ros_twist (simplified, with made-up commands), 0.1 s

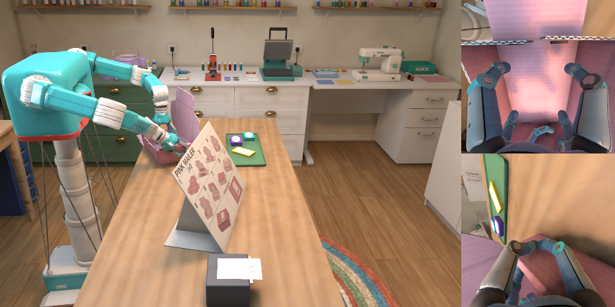R 523 -125 46, 67 29 -68, -72 47 -51, 14, tips 0 -7 123, 7 0 123, 0 20 123, -20 0 123. L 426 6 65, 1 -3 -100, 40 91 -2, 107, tips 0 60 123, 62 0 123, 0 -60 123, -60 0 123. Base. Camera 565 -1668 773, 10 90 -43, 99 -10 1

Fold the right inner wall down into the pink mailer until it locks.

right_twist: {linear: {x: 0.000, y: 0.000, z: 0.000}, angular: {x: 0.00, y: 0.00, z: 0.00}}
right_gripper: {position: 0.000}
right_thumb: {thumb_x: 0.000, thumb_y: -0.002, thumb_z: 0.009}
right_index: {index_x: 0.000, index_y: 0.000, index_z: 0.000}
right_middle: {middle_x: 0.000, middle_y: 0.000, middle_z: 0.000}
right_ring: {ring_x: 0.000, ring_y: 0.000, ring_z: 0.000}
left_twist: {linear: {x: -0.049, y: 0.043, z: 0.135}, angular: {x: -0.18, y: -0.05, z: -0.32}}
left_gripper: {position: 0.106}
left_thumb: {thumb_x: 0.000, thumb_y: 0.000, thumb_z: 0.000}
left_index: {index_x: 0.000, index_y: 0.000, index_z: 0.000}
left_middle: {middle_x: 0.000, middle_y: 0.000, middle_z: 0.000}
left_ring: {ring_x: 0.000, ring_y: 0.000, ring_z: 0.000}
cmd_vel: {linear: {x: 0.000, y: 0.000}, angular: {z: 0.00}}
